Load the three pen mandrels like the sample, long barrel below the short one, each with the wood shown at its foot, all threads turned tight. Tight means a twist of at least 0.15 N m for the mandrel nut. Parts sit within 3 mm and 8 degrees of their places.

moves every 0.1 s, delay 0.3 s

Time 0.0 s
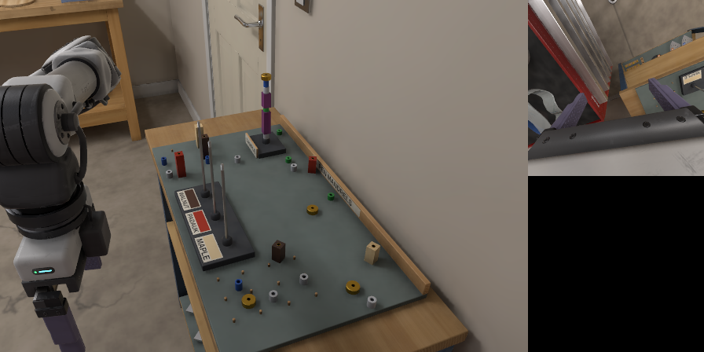C536 R447606334499600500486499599110e429570418

hold
R500497500
R500491500e500491500
R500483500e500483500
R500477500e500478500
R500475500e500477499
R500475500e499476499
R500478500e500479500
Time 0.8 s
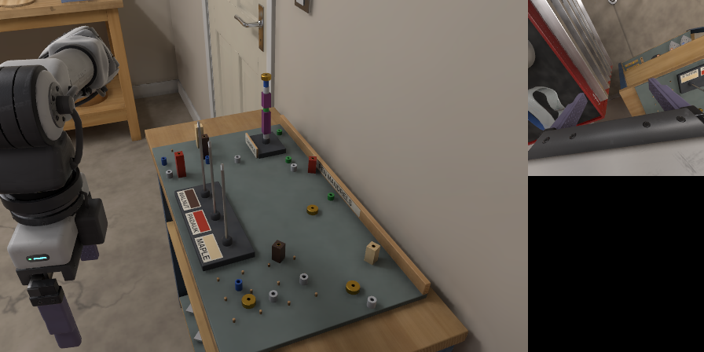C536 R447600334499600500486499599110e429566418

R500479500e500480500
R500481500e500480500
R500482500e500480500
R500487500e501482501
R500494500
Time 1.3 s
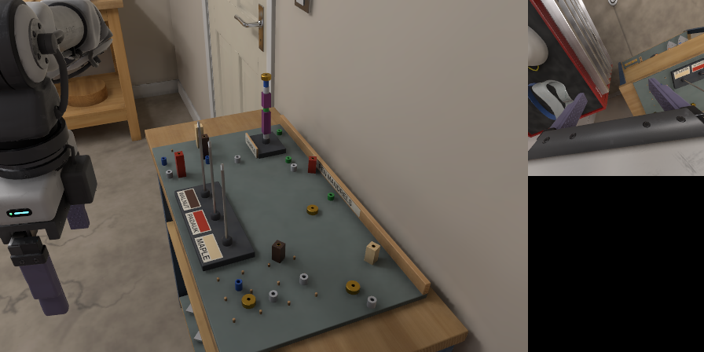C536 R447588334499600500486499599110e428554418

hold
hold
hold
hold
hold
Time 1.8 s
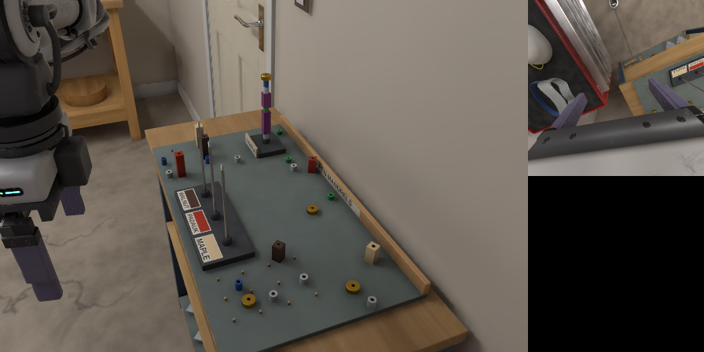C536 R447583334499600500486499599110e429548418

B503503502
B508509505
B514516509
B520523512
B524529515
B528533517
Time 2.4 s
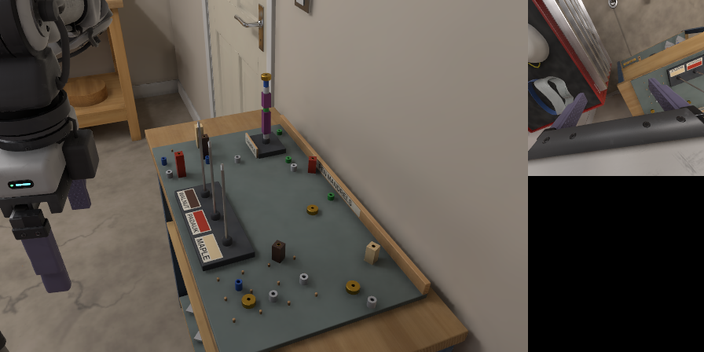C536 R449583337499600501485499599110e429547421

B531536519
B534539521
B535541522
B536542522
B535542522
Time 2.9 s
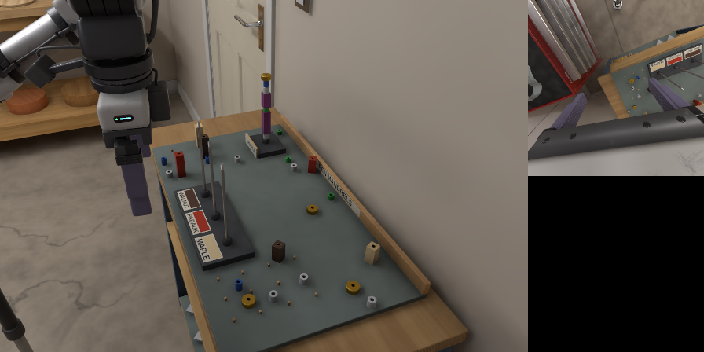C536 R463583366499600501479499598110e437547446

B533540521
B531536520
B528532518
B524528515
B519522512
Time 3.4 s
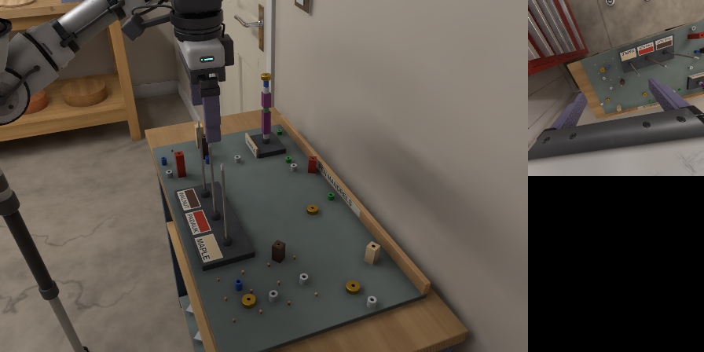C536 R478583405499600500471500596110e446547482

B514516508
B508509505
hold
hold
R505508494500500500460
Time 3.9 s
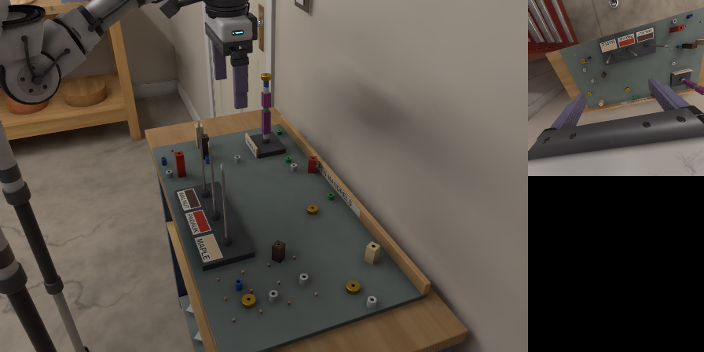C536 R485583427499600500467500594110e450548506

R511518490499498501460
R515529486498494505460
R516537484496491509500
R516542483495489511500
R516543483493487511460
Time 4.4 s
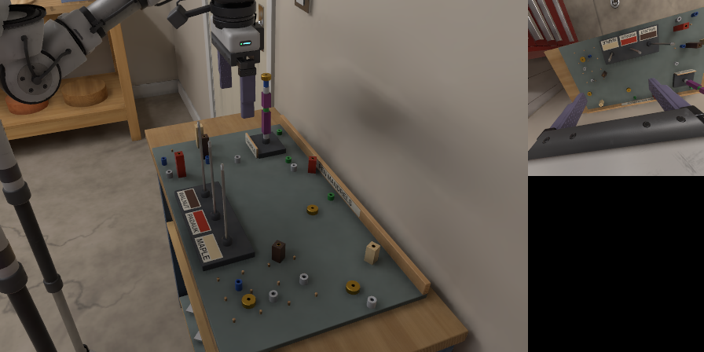C536 R489590424496600499463499593110e454551504

R515541484493486511460
R515538485492487511465
R514537485491487511500
R514537486491486510500
R514536486491486509500
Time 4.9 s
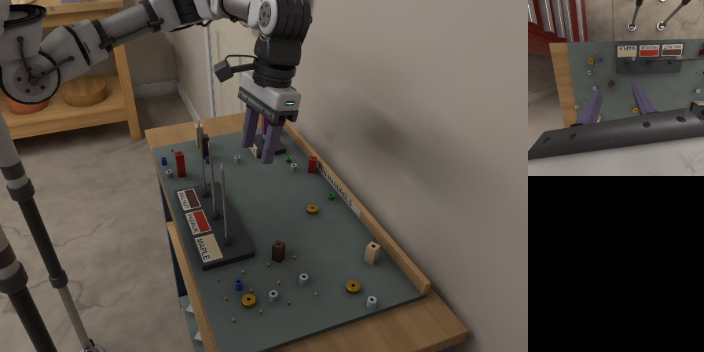C536 R496610416478597487444499583046e461563500

R514535485490487509500
R515536485490487509500
R516537485489487508500
R516538484489486507500
R517538483489486507500
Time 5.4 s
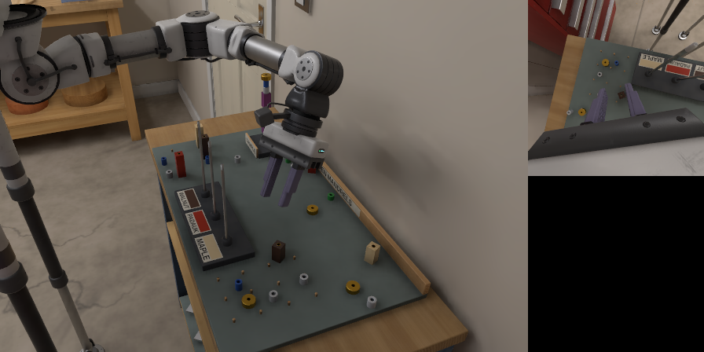C536 R505632407466586461424499565032e465585497

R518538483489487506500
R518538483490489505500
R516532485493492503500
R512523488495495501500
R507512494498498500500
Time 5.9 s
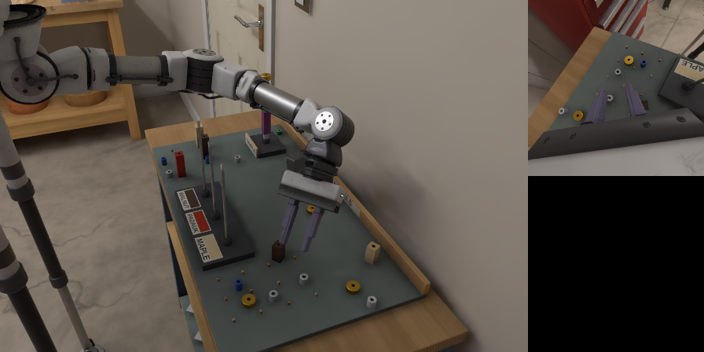C536 R513651398467573440412499547032e465602495

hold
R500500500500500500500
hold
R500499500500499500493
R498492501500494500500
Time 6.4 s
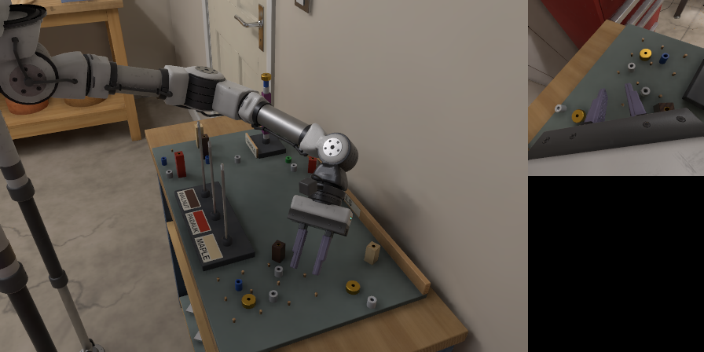C536 R517659394469568433409499541032e465610490

R494486502500488500500e490492525
R490489505500484500500
R487496506500481500500
R486502506500481500500
R486505505500481500500
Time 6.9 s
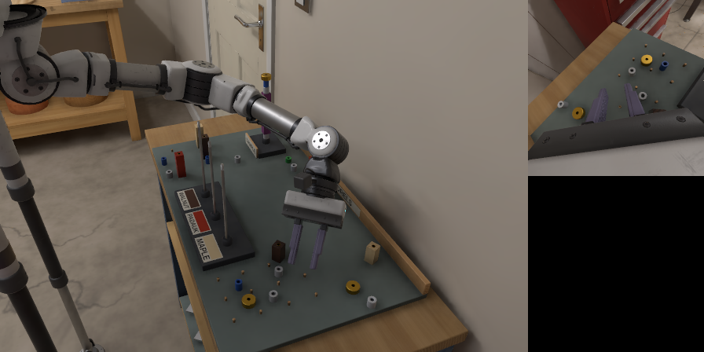C536 R515655395480568430404499527025e461608499

R486509505500482500500
R487510506499484500500
R492506504499491501500
R497502501500497501500
hold
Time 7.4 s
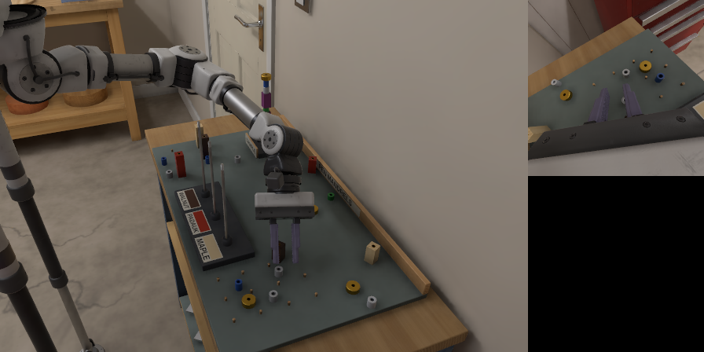C536 R508658398503569427400500496025e453606511

hold
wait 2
R500500501
hold
R500500501
hold
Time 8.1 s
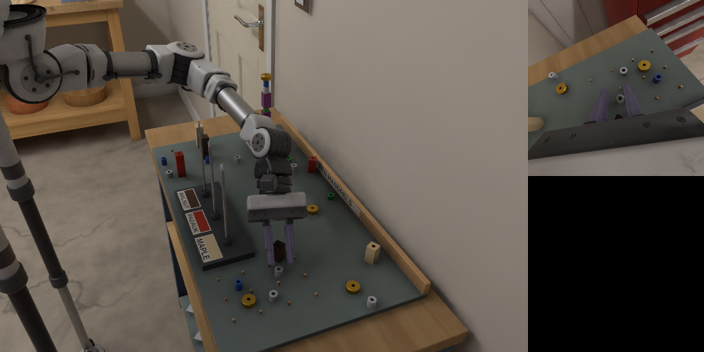C536 R506659398506568427400499490025e451605514

hold
R500492500500504500507
R499486501500508500500
R498497501500511500500
R497511501500510500500
R498512500500506500500
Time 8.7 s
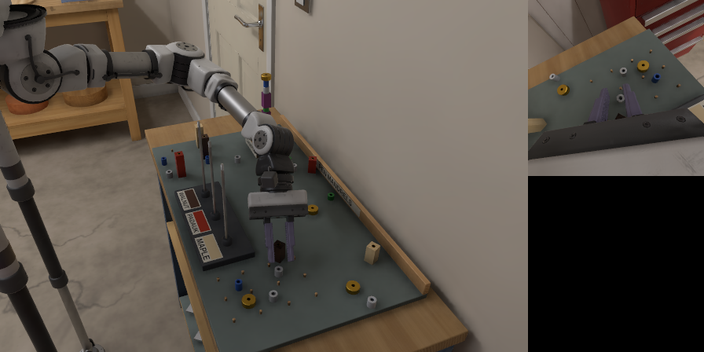C536 R506657399503568427400499494025e451605514

hold
hold
hold
hold
hold
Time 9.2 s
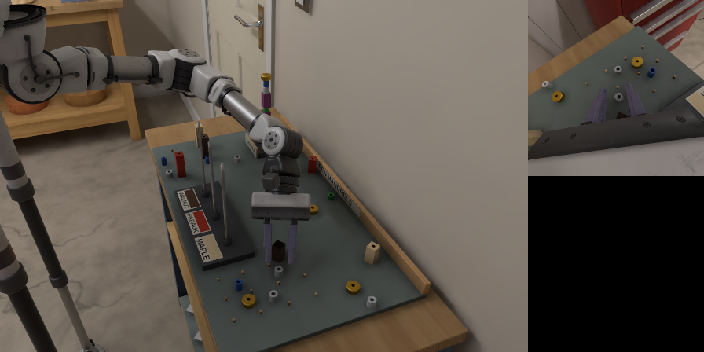C536 R506659399495568427400499506032e452608512

R499508500
R499515500
R500514500
R501508500500501500500
R500504500
R500501500500500500500
hold
